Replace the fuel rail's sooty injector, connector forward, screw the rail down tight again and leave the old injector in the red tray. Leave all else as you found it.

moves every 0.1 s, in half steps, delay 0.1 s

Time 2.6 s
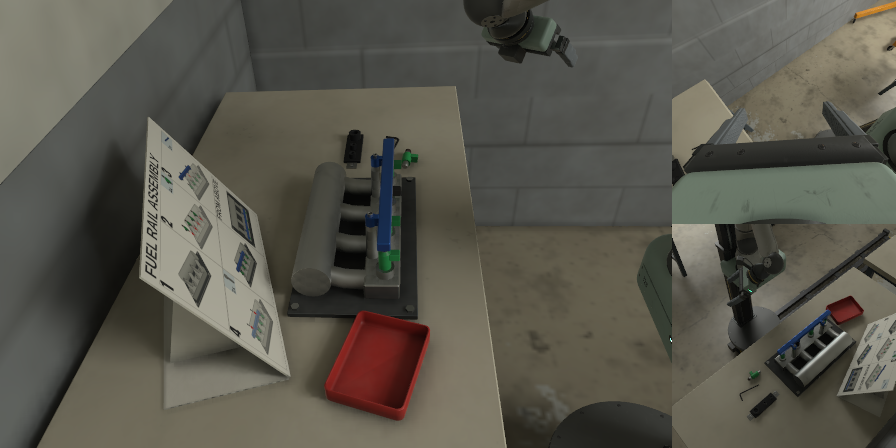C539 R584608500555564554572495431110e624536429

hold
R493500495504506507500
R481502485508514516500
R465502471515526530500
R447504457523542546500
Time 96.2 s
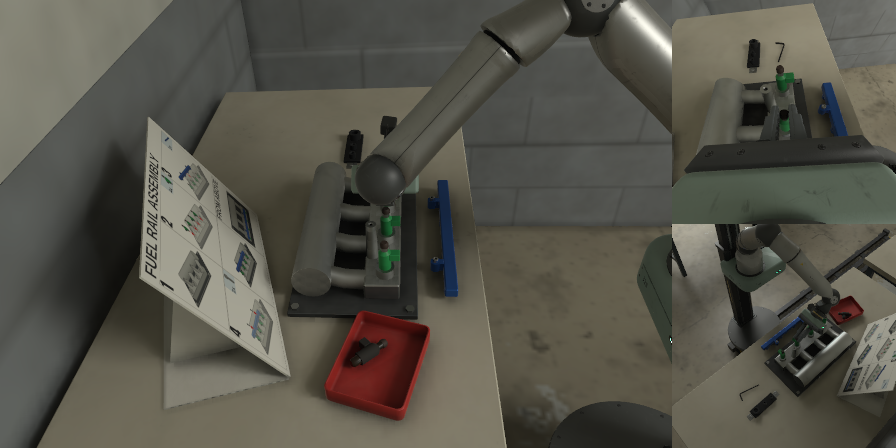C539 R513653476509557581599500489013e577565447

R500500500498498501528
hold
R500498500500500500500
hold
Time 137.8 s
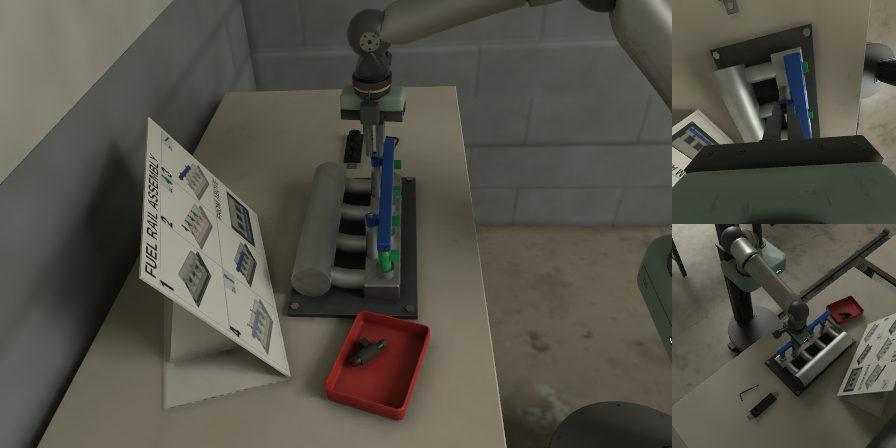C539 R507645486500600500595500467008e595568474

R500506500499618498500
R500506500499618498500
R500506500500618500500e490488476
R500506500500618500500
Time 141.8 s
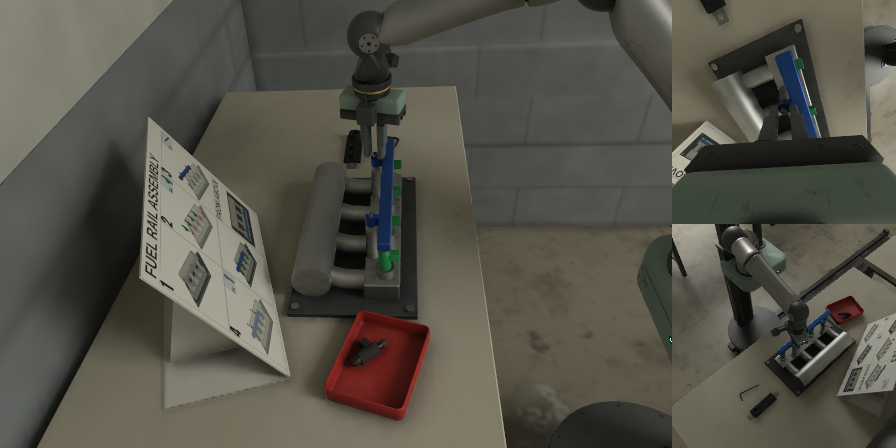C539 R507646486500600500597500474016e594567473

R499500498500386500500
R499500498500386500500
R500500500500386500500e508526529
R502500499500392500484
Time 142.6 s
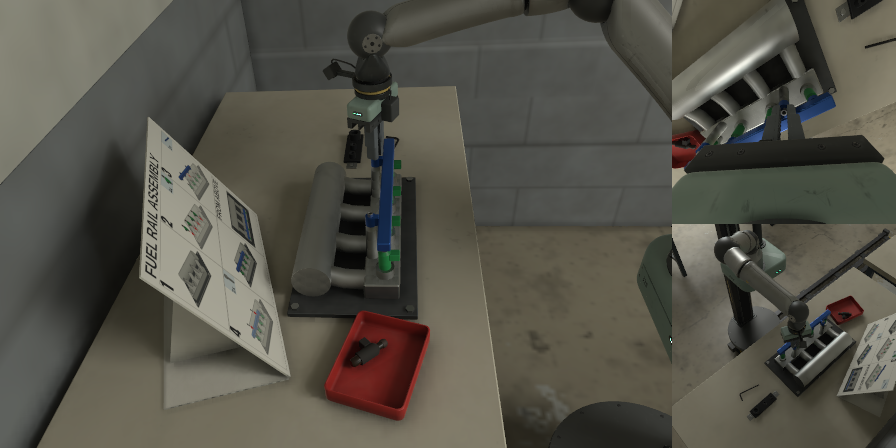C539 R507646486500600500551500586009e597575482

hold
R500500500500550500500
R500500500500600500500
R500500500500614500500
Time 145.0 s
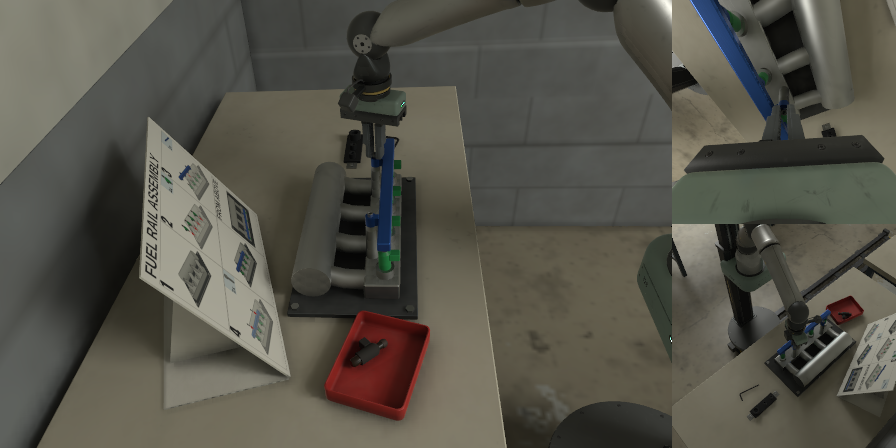C539 R507646486500600500414500552008e586559452

R500500500500608500510
R500500500500566500507
R500500500500514500500
R500500500500454500500
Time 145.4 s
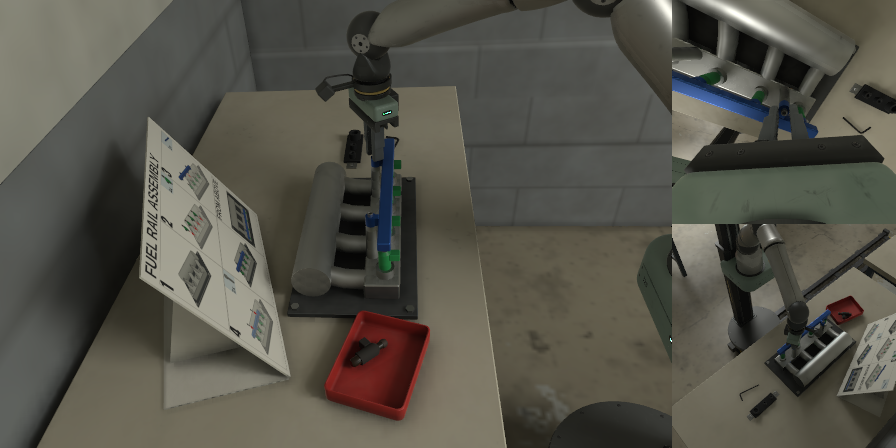C539 R507646486500600500461500592015e583559447

R500500500500406500500
R501500502500386500500e515502530
R500500500500384500500
R500500500500384500500
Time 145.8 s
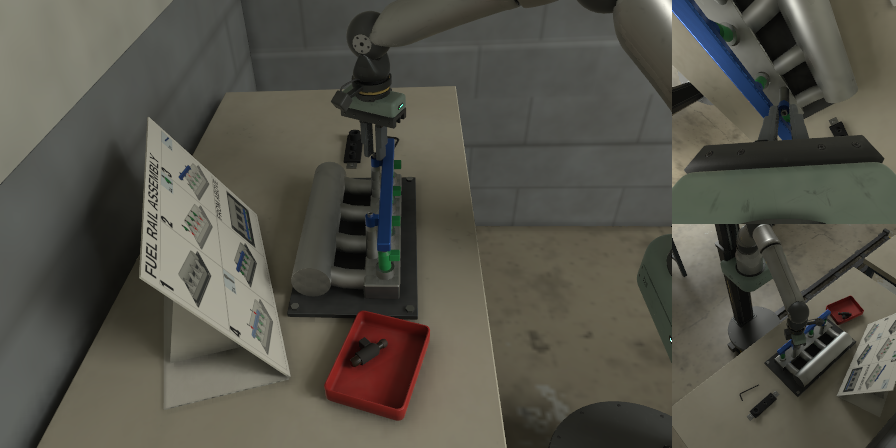C539 R507646486500600500411500545015e585559451

R500500500500384500500
R501500502498384501500
R500502500500384500500
R500502500500386500500e511508530
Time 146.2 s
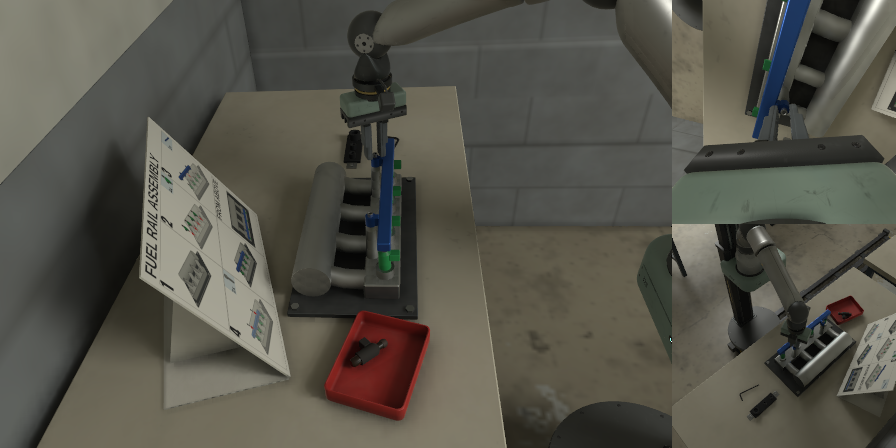C539 R507646486500600500409500459015e588560456

R499500498499384498500
R501500502500384500500
R499500498500386500500
R500500500500384500500e511514530
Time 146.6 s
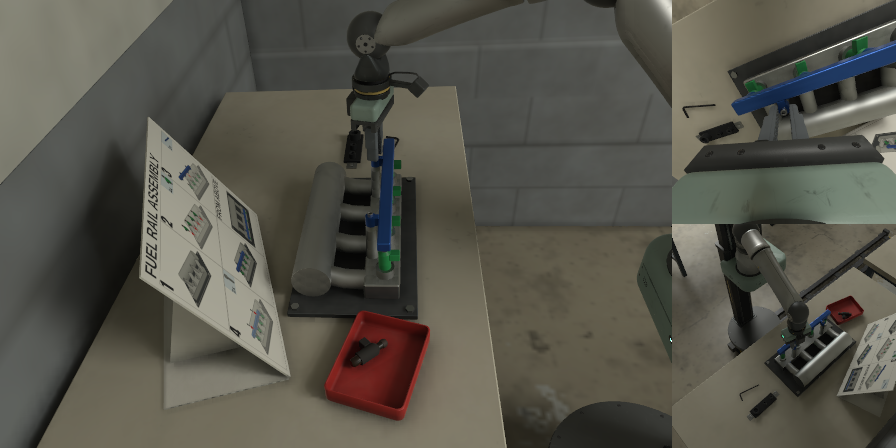C539 R507646486500600500475500403015e590562462

R500500500500384500500
R501500502500386500500
R500500500500386500500
R500500500500384500500
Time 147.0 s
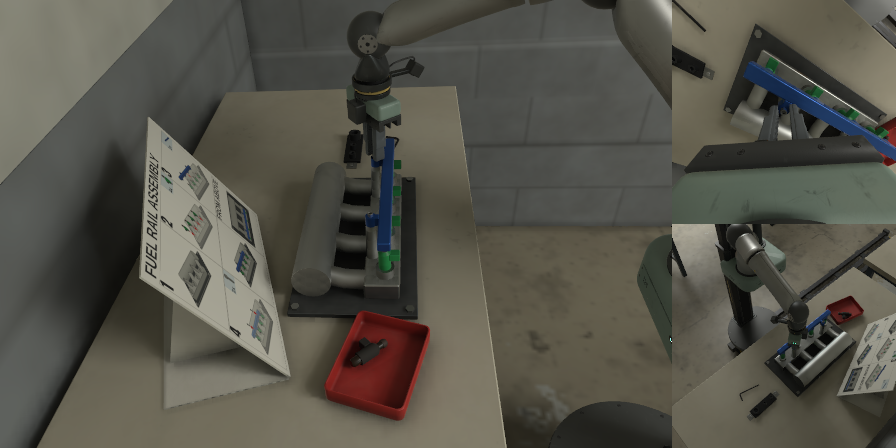C539 R507646486500600500568500426015e593565470

R500500500500384500500e510520533
R500502500500384500500
R501502502498386501500
R499500498498384501500
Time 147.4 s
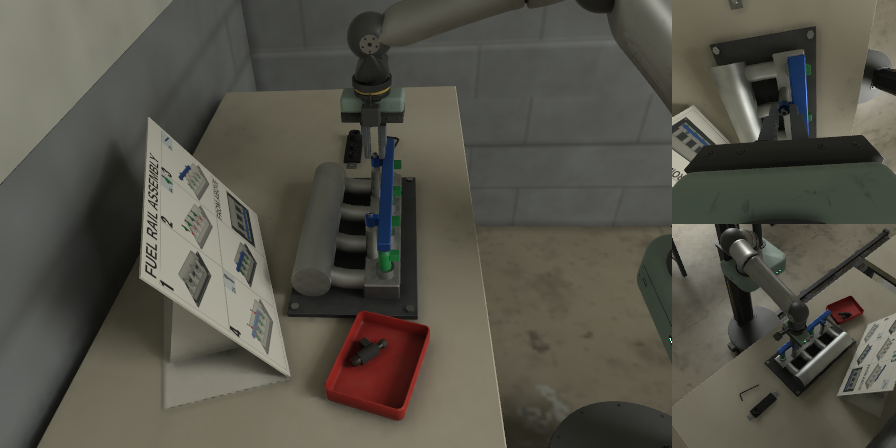C539 R507647486500600500600500496015e595568475

R499500498500384500500
R500500500500386500500e505526529
R500500500500392500484
R499500503500434500500
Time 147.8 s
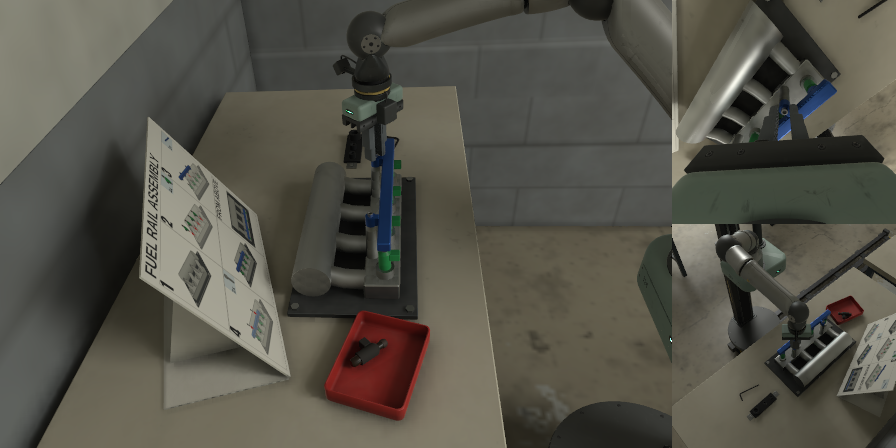C539 R507646486500600500567500574015e596573481

R499500498500478500500
hold
hold
hold
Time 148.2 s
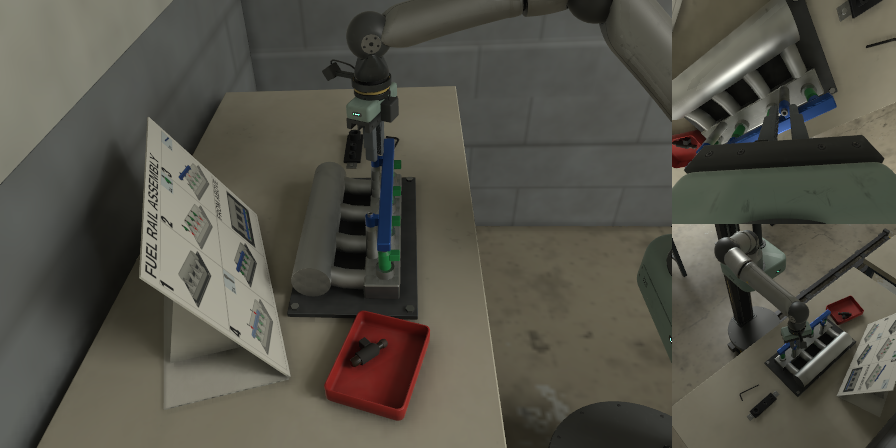C539 R507647486500600500551500586013e596575482

hold
hold
R500500500
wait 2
R500500500500550500500
R500498500500598500500
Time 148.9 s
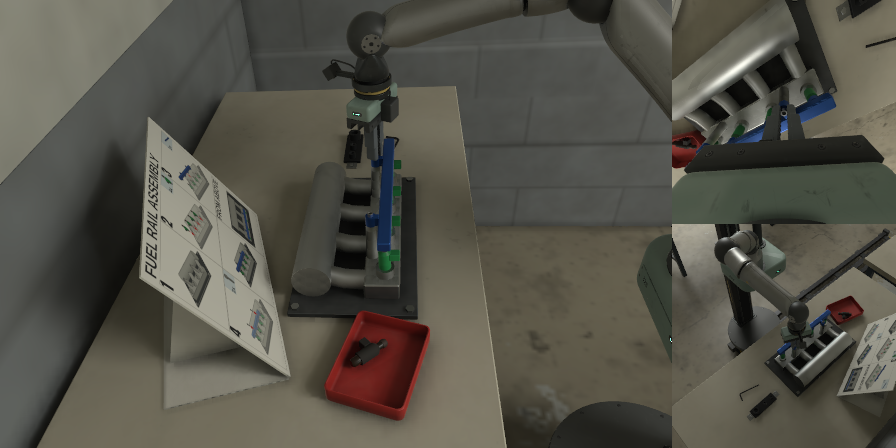C539 R507647486500600500556500583009e596575482

R500498500500612500500e497478477
R500498500500616500500
R499500498502616499500
R499500498502616499500
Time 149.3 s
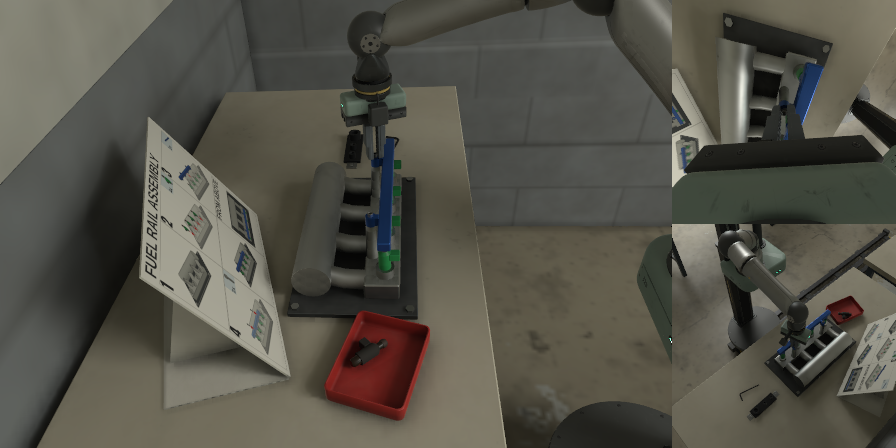C539 R507647486500600499599500510009e595570477

R499500498500616500500e493482477
R500500500500614500500
R500500500500614500500
R499500498500616500500
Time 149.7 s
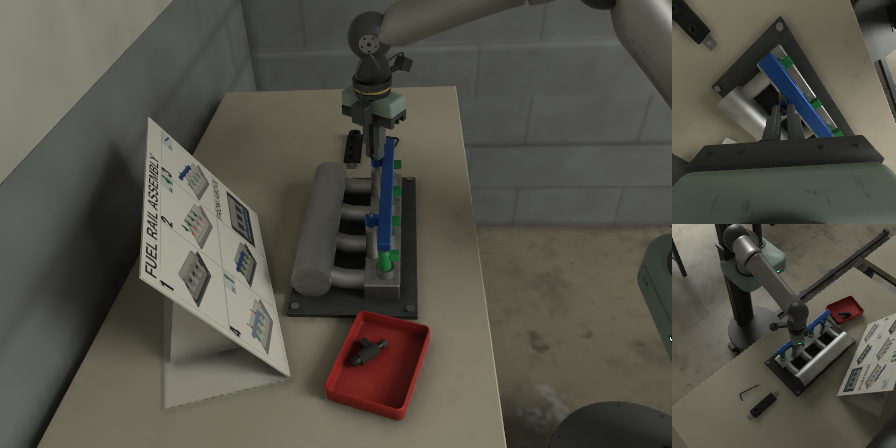C539 R507647486500600500571500429009e594566471

R499500498500616500500
R499500498500616500500e490492476
R500500500500614500500
R500500500500614500500
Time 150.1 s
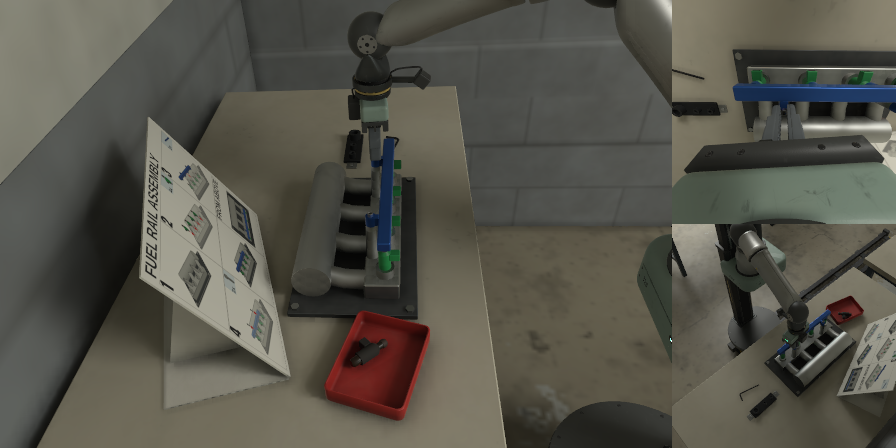C539 R507647486500600500478500402009e591562463

R500500500500616500500
R500500500500616500500
R500500500500616500500
R500500500500616500500e490496480
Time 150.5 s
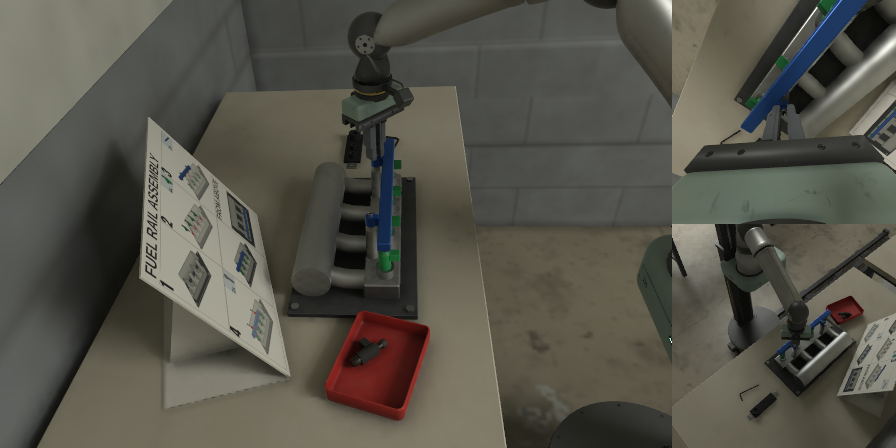C539 R507647486500600500416500446009e589561458

R500500500500616500500
R500500500500614500500
R500500500500614500500
R500500500500616500500
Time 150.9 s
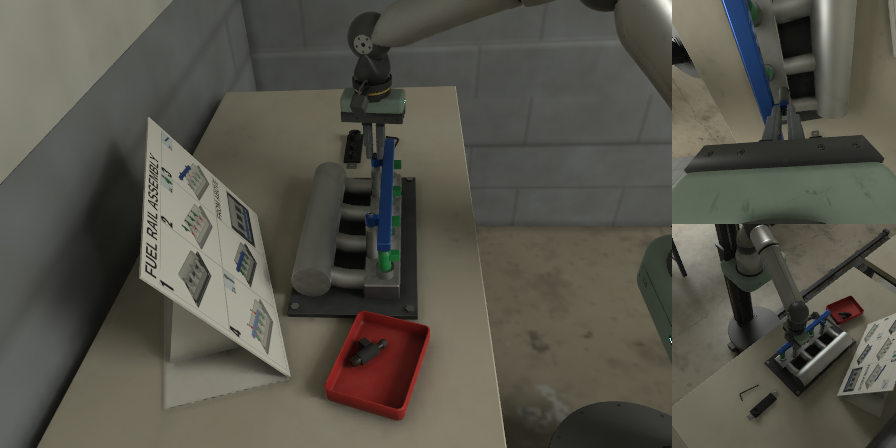C539 R507647486500600500405500531009e587560453

R500500500500616500500
R500500500500606500510e491498482
R500500500500566500507
hold
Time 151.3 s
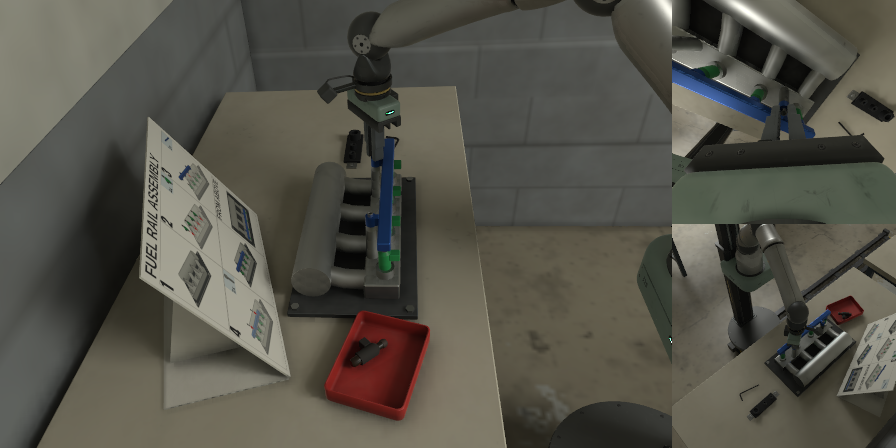C539 R507647486500600500460500592016e584559447

hold
R500500500500492500500
R500500500500450500500
R500500500500406500500
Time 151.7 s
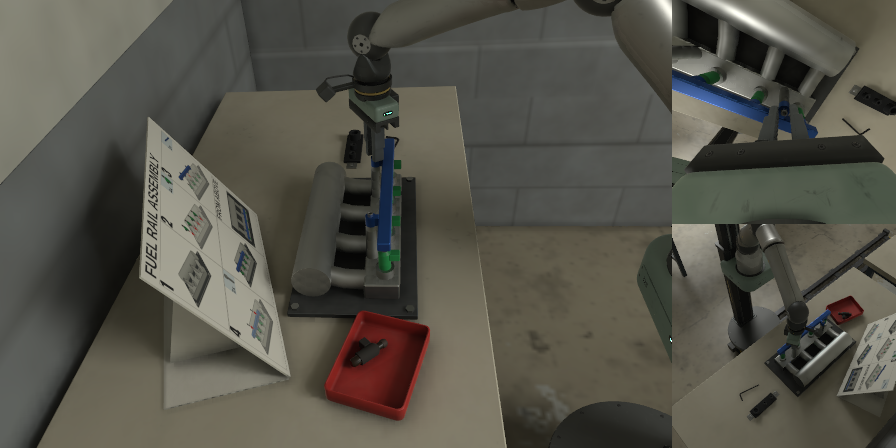C539 R507647485500600500454500589016e584559447

R501500502500388500500
R500500500500386500500
R500500500500384500500e513504529
R500500500500384500500
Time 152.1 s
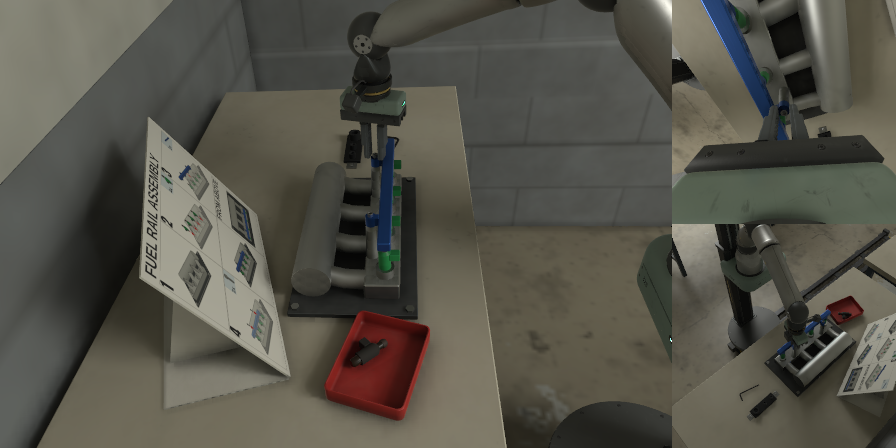C539 R507647485500600500403500524016e586559452

R501500502500386500500
R499500498500384500500
R500500500500384500500
R500500500500384500500e514510531
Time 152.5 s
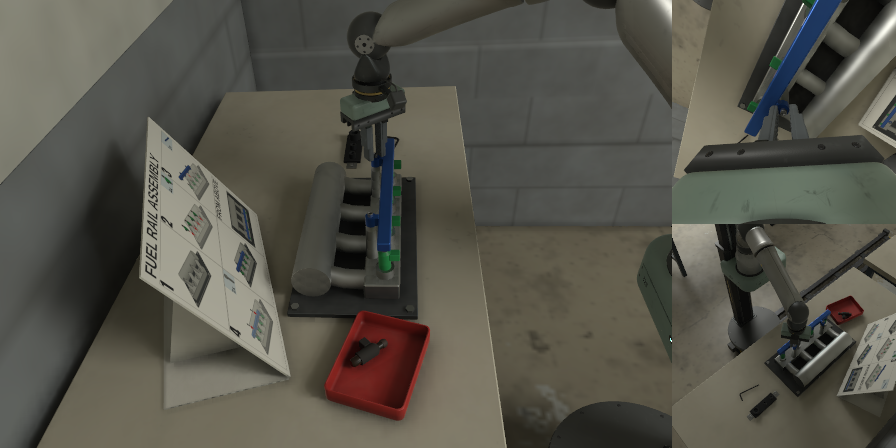C539 R507647485500600500420500439016e588560458

R500500500500384500500
R501500502500384500500
R500500500500386500500
R499500498500386500500
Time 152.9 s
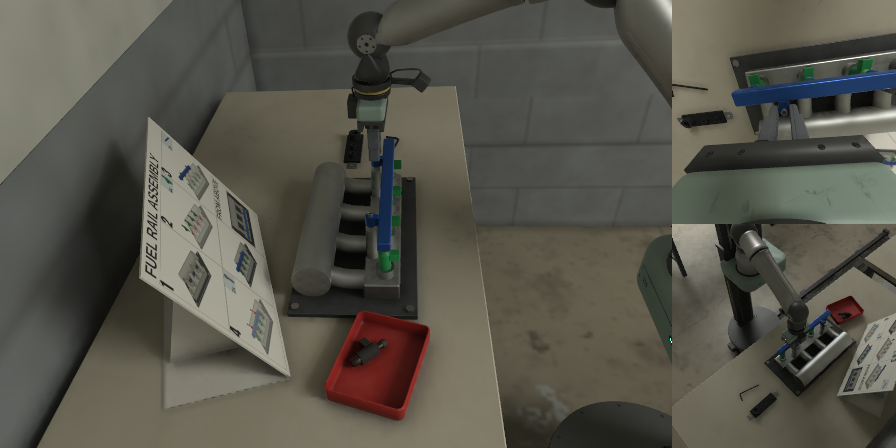C539 R507647486500600500508500400016e592563465

R500500500500384500500e511514530
R500500500500384500500
R501500502500384500500
R500500500500386500500
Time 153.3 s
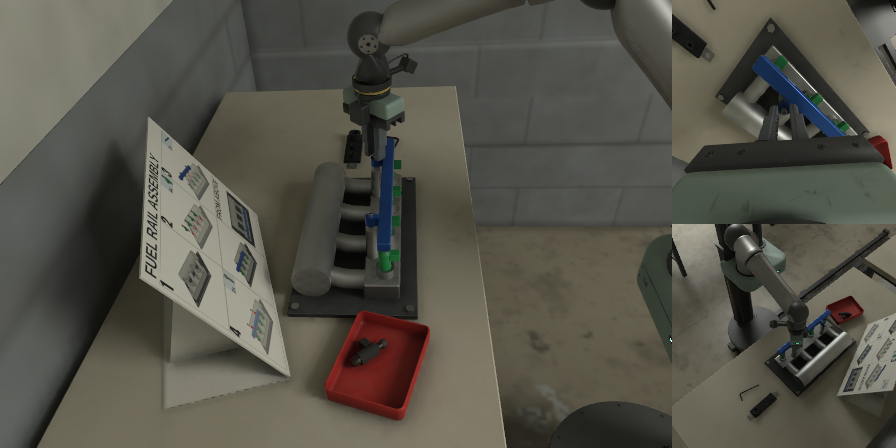C539 R507647486500600500576500435016e593565470

R500502500500384500500e509520531
R500502500500384500500
R500500500500386500500
R499500498500386500500
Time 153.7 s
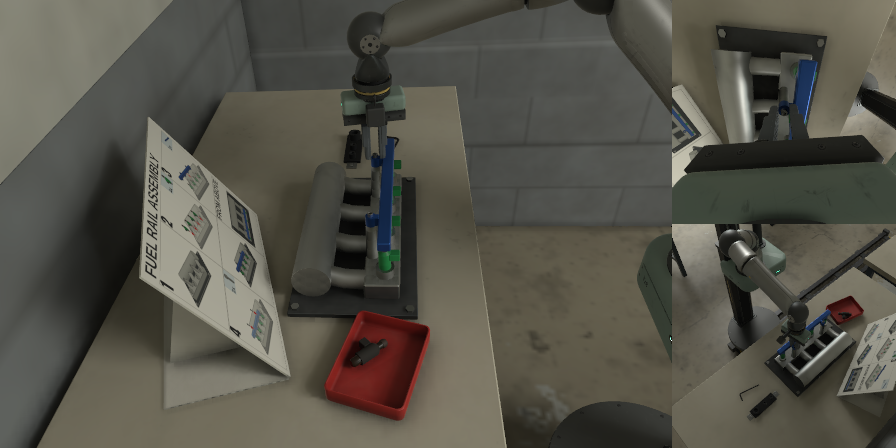C539 R507647486500600500598500518016e595569476

R500500500498384501500e508526529
R500500500498392501484
R501500502500434500500
hold
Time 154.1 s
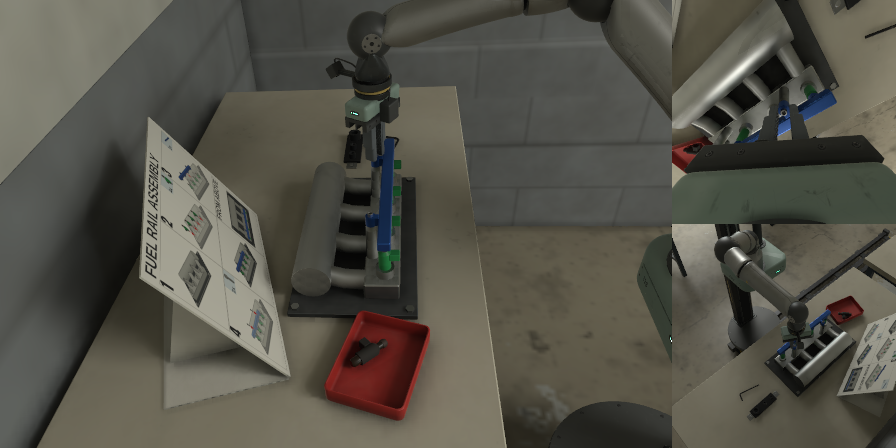C539 R507647486500600499554500584009e596574482

R500500500500498500500
hold
hold
R500500500500550500500
R500500500500600500500
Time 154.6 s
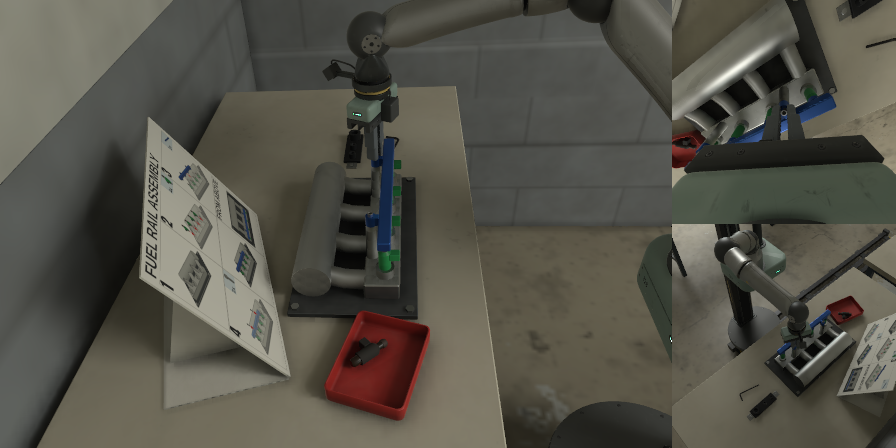C539 R507647486500600500555500583009e596574481

R500500500500614500500e497480477
R500500500500614500500
R500500500500616500500
R500500500502616499500
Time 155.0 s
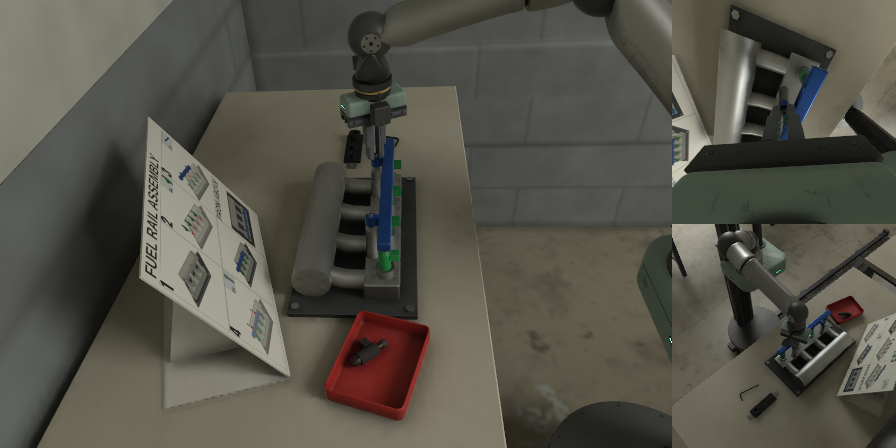C539 R507647486500600499598500522009e595570477

R499500498502616499500e492482475
R499500498500614500500
R499500498500614500500
R500500500500616500500
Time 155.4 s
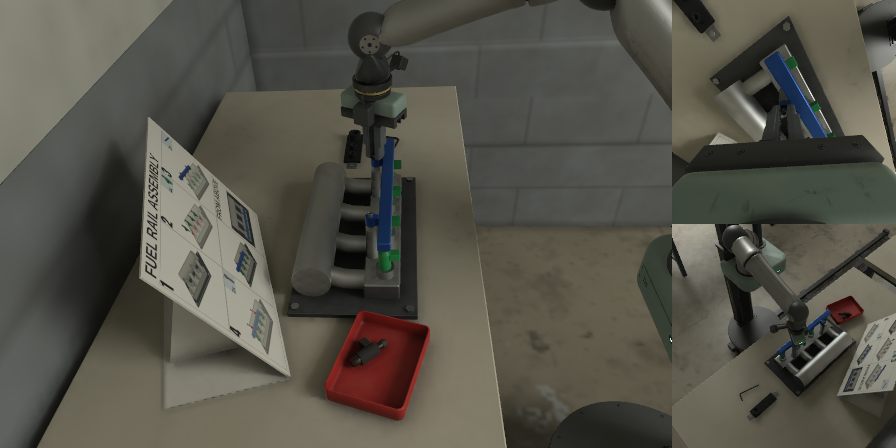C539 R507647486500600500578500438009e594566471

R500500500500616500500
R500500500500614500500
R499500498500616500500e491492478
R499500498500616500500
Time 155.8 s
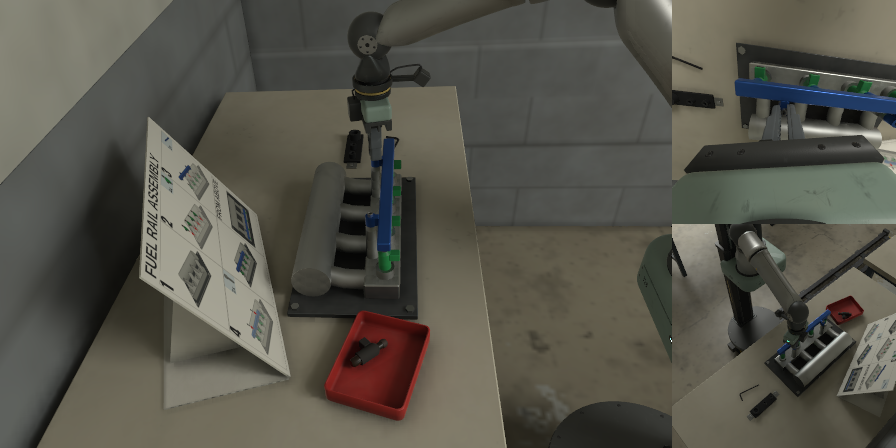C539 R507647486500600500501500400009e591562464

R500500500498616501500
R500500500498616501500
R500500500500614500500
R500500500500614500500
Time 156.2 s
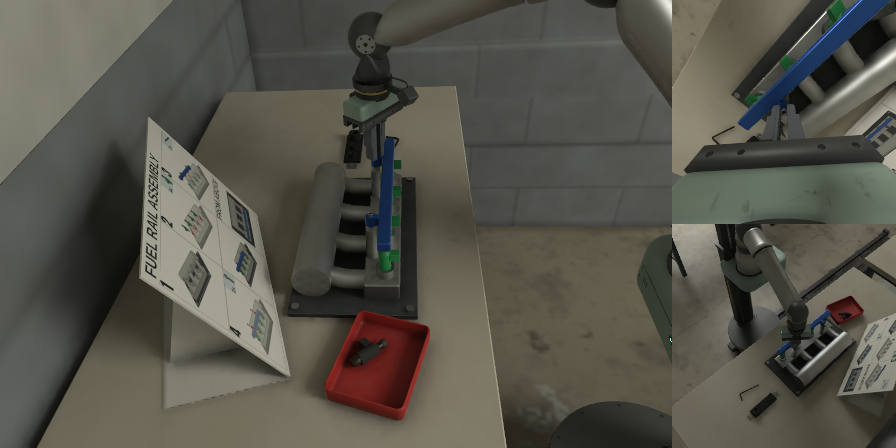C539 R507647486500600500422500437009e589561459

R500500500500616500500e489496479
R500500500500616500500
R500500500500616500500
R500500500500616500500
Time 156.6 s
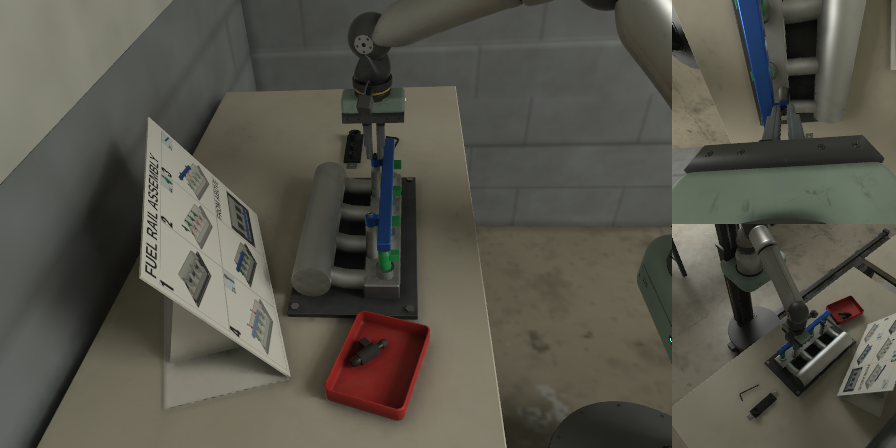C539 R507647486500600500402500521009e587559453

R500500500500614500500
R500500500500606500510
R500500500500566500507
R500500500500522500500
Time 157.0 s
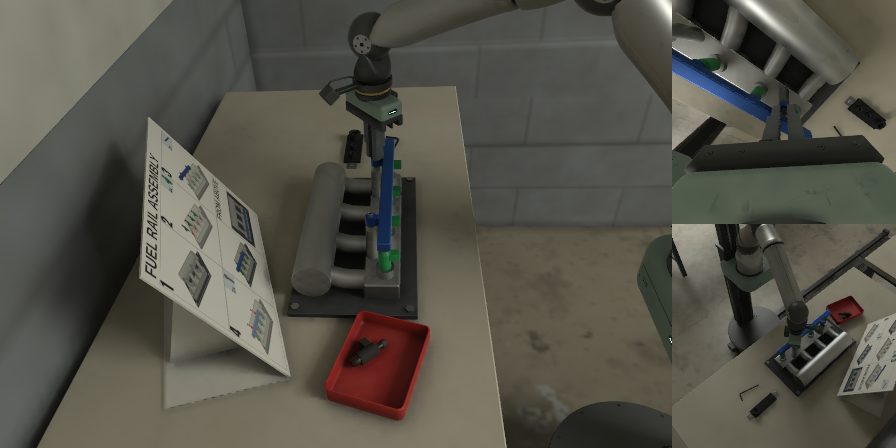C539 R507647486500600500452500588010e584559447

hold
R500502500500492500500e503500510
R500502500500450500500
R501500502500406500500
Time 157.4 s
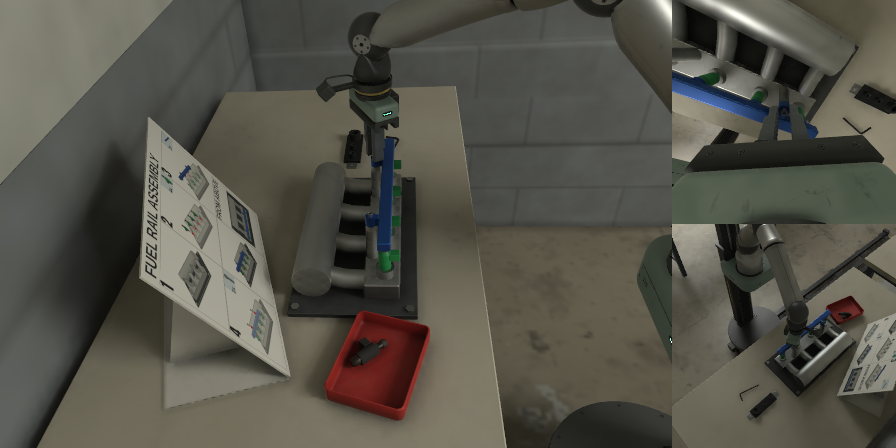C539 R507647485500600500454500589016e584559448

R502500499500388500500
R500500500500384500500
R500500500500384500500
R500500500500384500500e513506529
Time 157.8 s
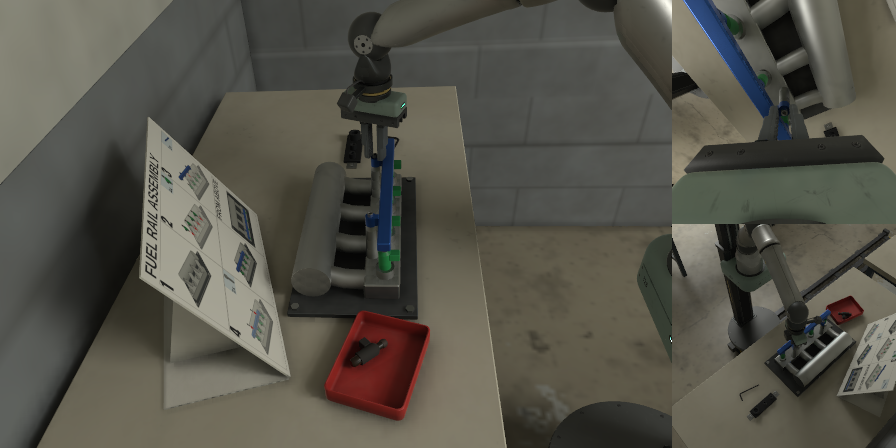C539 R507647486500600500406500535016e586559452

R500500500500384500500
R500500500500386500500
R500500500500386500500
R500500500500384500500e513508529
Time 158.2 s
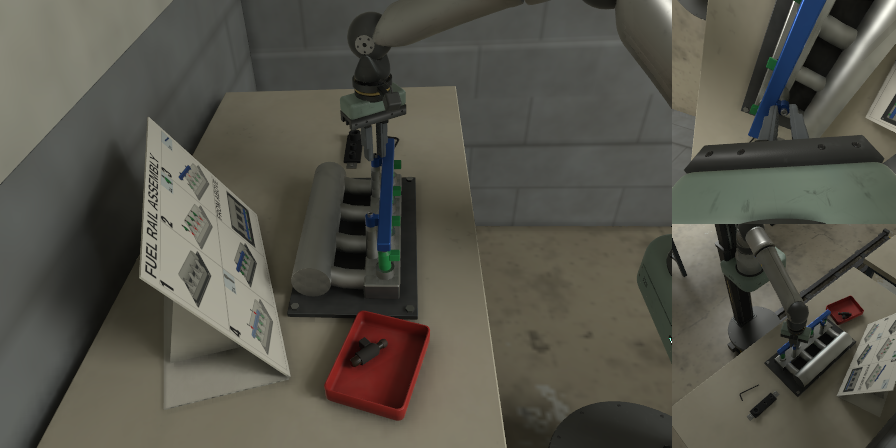C539 R507647485500600500414500449016e589560458

R500500500500384500500
R500500500500386500500
R500500500500386500500
R500500500500384500500e511514530
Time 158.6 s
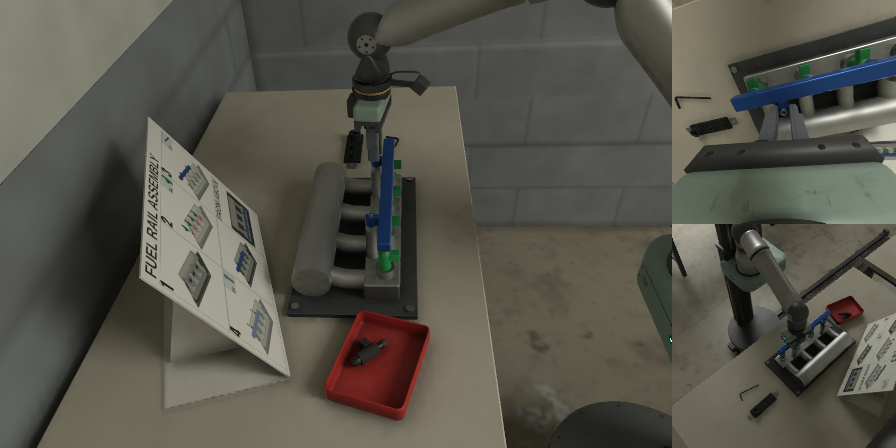C539 R507647485500600500486500401016e591562464

R500500500500384500500
R500502500500384500500
R500500500500384500500
R500500500500384500500e511518530
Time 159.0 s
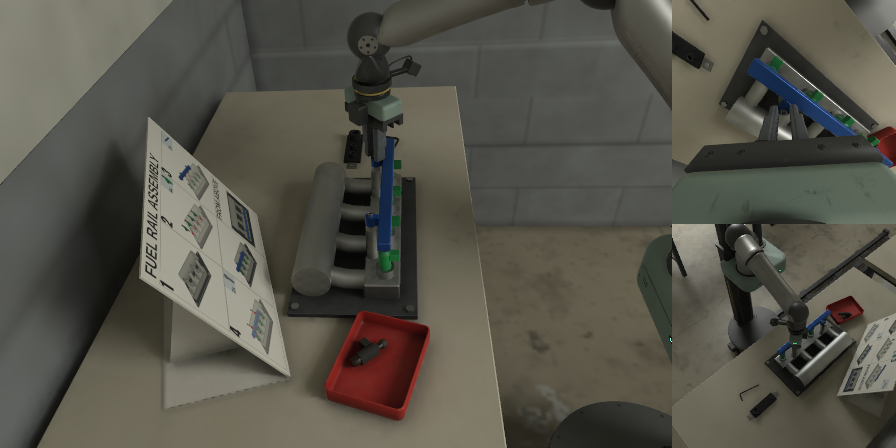C539 R507647485500600500568500427016e593565470

R500500500500386500500
R500502500500386500500
R500500500500384500500
R500500500500384500500e508524529
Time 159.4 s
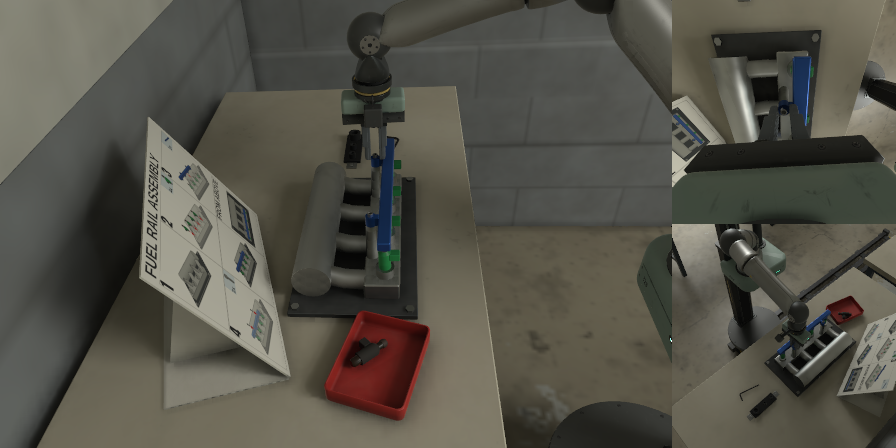C539 R507647485500600500600500507016e595569476

R500500500498386501500
R500502500498394501484
R500500500500434500500
R500500500500478500500
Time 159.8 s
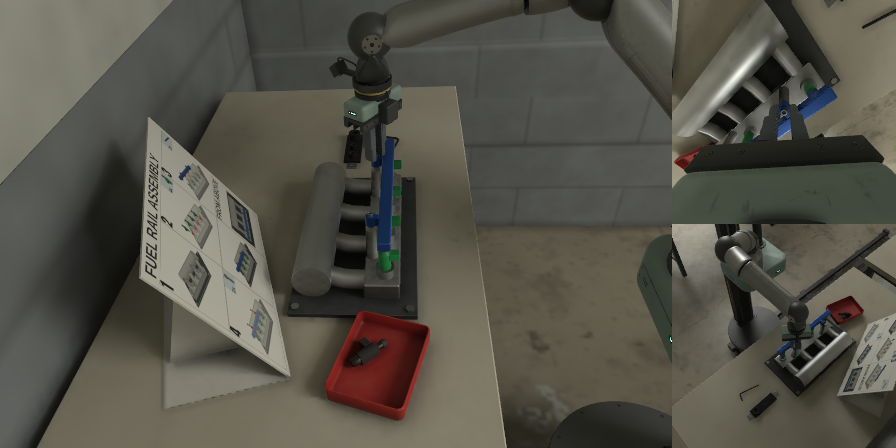C539 R507647486500600500559500580009e596574482

hold
R500500500500500500500
hold
hold
R500500500500550500500
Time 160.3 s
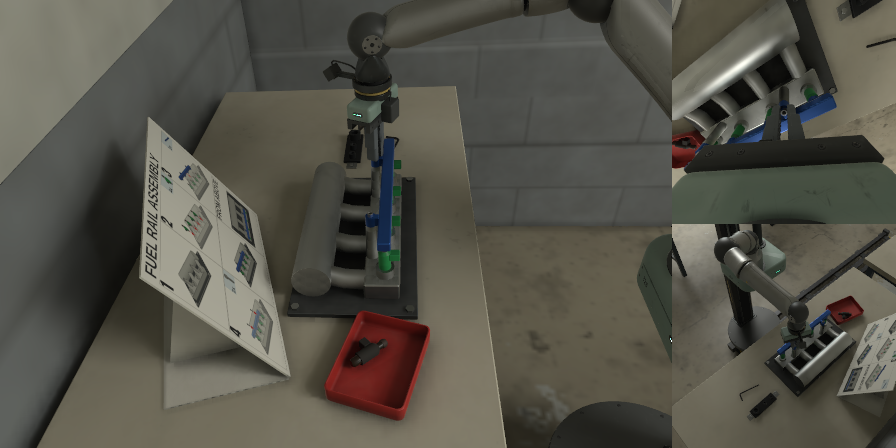C539 R507647486500600500551500586009e596575482

R500500500500600500500e497482481
R500500500500614500500
R500500500500614500500
R500500500502616499500
